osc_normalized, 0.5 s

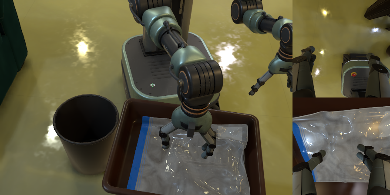R 692 -172 574, 0 0 -100, 36 93 0, 80, tips 0 -49 146, 12 48 147, -12 48 147. L 432 238 447, 0 0 -100, 0 -100 0, 126, tips 0 75 145, 12 -74 147, -12 -74 147. Camera 1134 -388 1258, -67 16 -73, 21 98 3

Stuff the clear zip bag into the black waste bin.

[-0.003, -0.002, -0.034, 0.000, 0.000, 0.000, -0.27, 0.000, 0.000, 0.000, 0.000, 0.000, 0.000, 0.000, 0.000, 0.000, -0.003, 0.000, -0.033, 0.000, 0.000, 0.000, -1.00, 0.000, 0.000, 0.000, 0.000, 0.000, 0.000, 0.000, 0.000, 0.000]
